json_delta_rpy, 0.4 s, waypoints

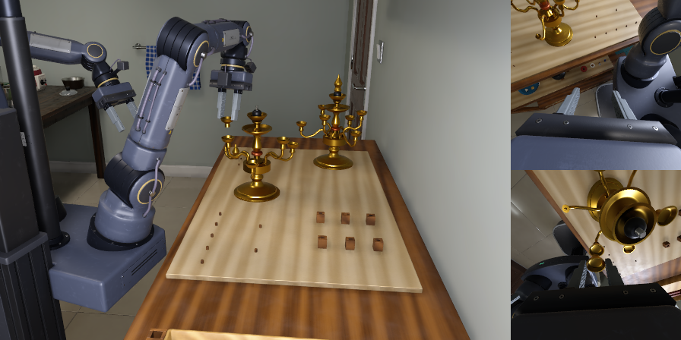R 352 -318 259, -27 1 -96, -16 -99 3, 34. L 290 -36 222, -13 -56 -82, -97 24 0, 60. Base. Camera -794 -830 581, 87 33 -36, 35 -94 0

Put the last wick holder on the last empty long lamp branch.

{"right": {"position": {"x": 66.7, "y": 59.6, "z": -15.6}, "rotation": {"roll": -0.5, "pitch": -0.1, "yaw": 0.0}, "grip": 0.00}, "left": {"position": {"x": 0.2, "y": 0.6, "z": 0.0}}}
